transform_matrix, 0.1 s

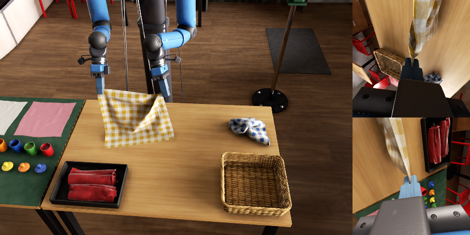R 464 -84 259, 49 7 -87, 86 12 50, 2. L 425 209 261, 42 32 -85, -90 2 -43, 3. Base. Camera 1403 510 1156, -67 -18 -72, -22 97 -3
right matrix: -0.140 0.859 0.492 0.464 0.990 0.120 0.071 -0.084 0.002 0.497 -0.868 0.259; gripper: 0.002
left matrix: 0.116 -0.902 0.416 0.425 -0.948 0.024 0.317 0.209 -0.296 -0.431 -0.853 0.261; gripper: 0.003
base: 0.000 0.000 0.000

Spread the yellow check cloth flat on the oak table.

right matrix: -0.140 0.868 0.476 0.439 0.990 0.124 0.064 -0.087 -0.004 0.481 -0.877 0.241; gripper: 0.000
left matrix: 0.113 -0.909 0.401 0.401 -0.949 0.021 0.315 0.206 -0.295 -0.417 -0.860 0.243; gripper: 0.000
